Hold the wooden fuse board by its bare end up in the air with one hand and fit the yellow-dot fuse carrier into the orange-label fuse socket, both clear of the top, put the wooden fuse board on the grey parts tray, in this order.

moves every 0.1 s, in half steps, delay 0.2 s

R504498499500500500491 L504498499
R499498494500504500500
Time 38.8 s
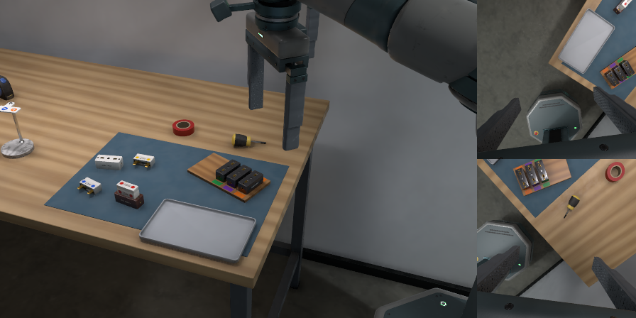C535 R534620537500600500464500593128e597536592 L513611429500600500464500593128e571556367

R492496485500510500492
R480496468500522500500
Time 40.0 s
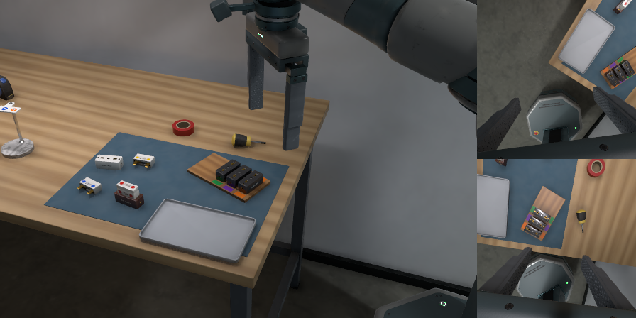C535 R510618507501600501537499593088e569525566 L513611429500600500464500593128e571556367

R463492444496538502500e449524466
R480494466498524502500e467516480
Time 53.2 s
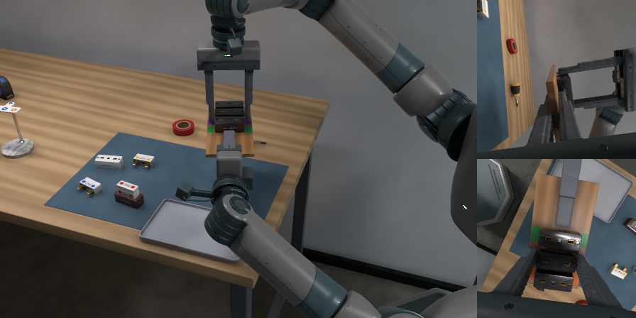C535 R494645493500600500400500498083e548593557 L494648480498500600500400500009e565677373

R504492499
R504482499
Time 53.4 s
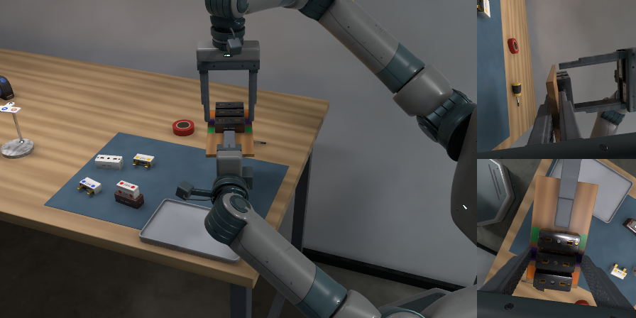C535 R494645493501600500400501498087e548593557 L494648480498501600500400501009e565677373

R500466502
R497450504498502502500
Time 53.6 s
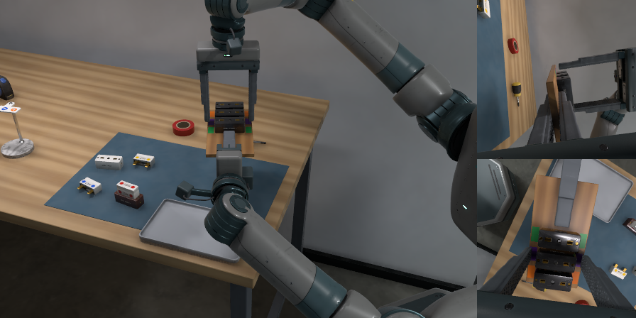C535 R494645493501600500400501498087e548593557 L494648480498501600500400501009e565677373

R482440514492504503500
R461436529486508504500
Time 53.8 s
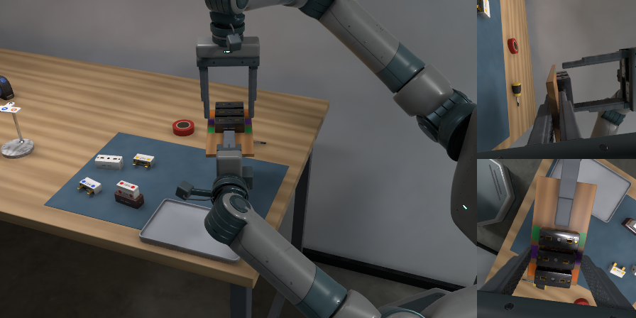C535 R494642494501600500400501498087e549592557 L494648480498501600500400501009e565677373

R435446546479512507500
R409462564471518508500
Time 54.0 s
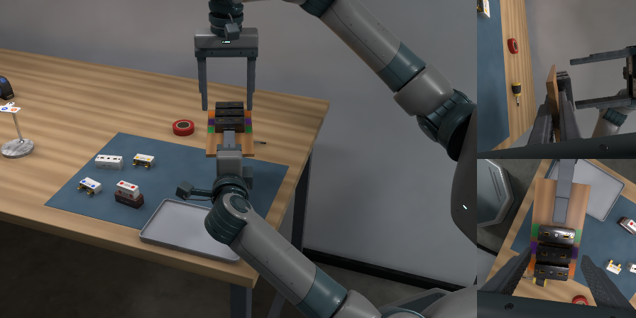C535 R492637495500600498400500500087e549591556 L494648480498501600500400501009e565677373

R391482578463520511495
R382500585461522509500
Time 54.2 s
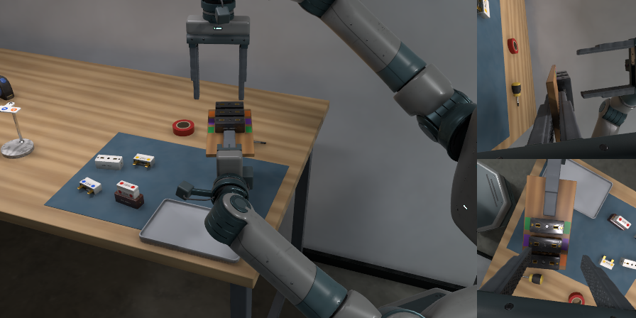C535 R487633498498600491400499503087e550591557 L494648480498501600500400501009e565677373

R384522585461522509493
R389544580463520509500
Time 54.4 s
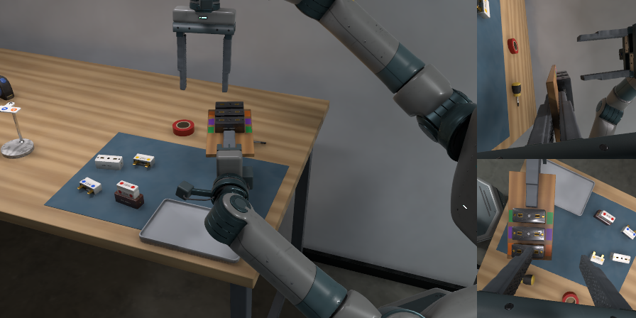C535 R478632505495598481400497509082e549594559 L494648480498501600500400501009e565677373

R400572573467518508495
R410596566469516506500
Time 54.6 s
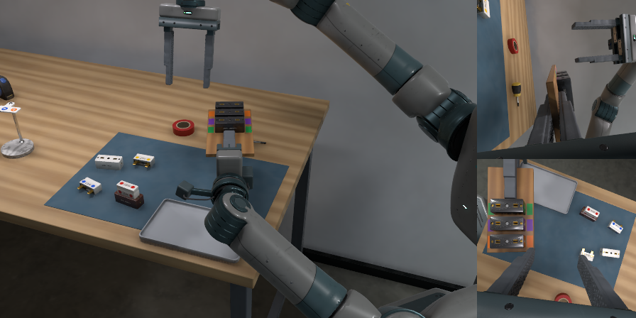C535 R468634512493595470401497515075e547598562 L494648480498501600500400501009e565677373

R419614559470514506500
R424624552474514505500
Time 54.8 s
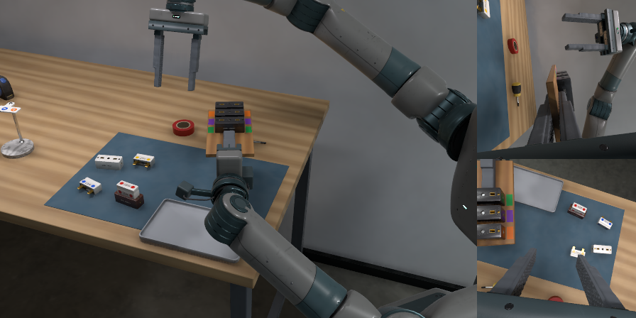C535 R460640518489592462402497520070e546604564 L494648480498501600500400501009e565677373

R432624539476512503500
R442618523480510503500
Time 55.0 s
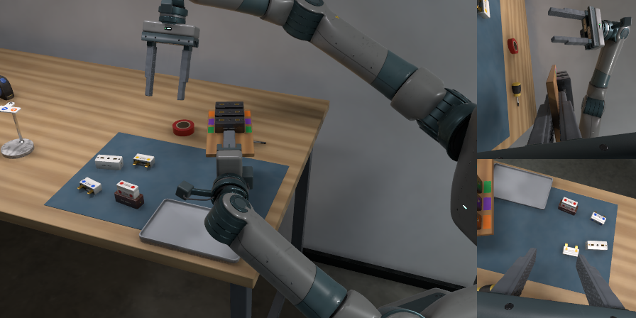C535 R453649522487588455403498524070e544611566 L494648480498501600500400501009e565677373

R454604504486508502497
R468586490
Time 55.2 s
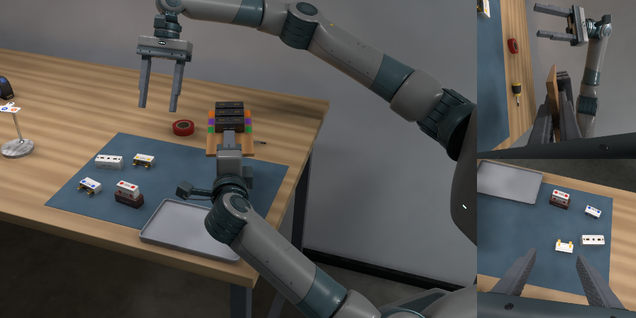C535 R447660526485585449404499527070e542617567 L494648480498501600500400501009e565677373

R481564480496504502500
R491542479
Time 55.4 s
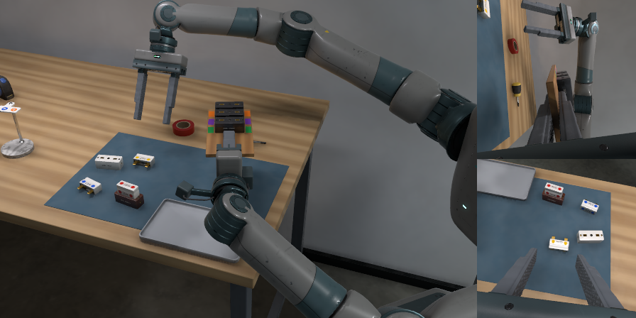C535 R443668526484583446404501529068e539623567 L494648480498501600500400501009e565677372

R496524484
hold
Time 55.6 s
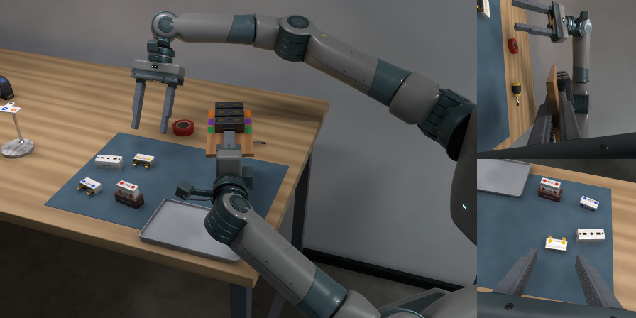C535 R441674525483582446405500530067e538625567 L494648480498501600500400501009e565677372

R501502494
hold
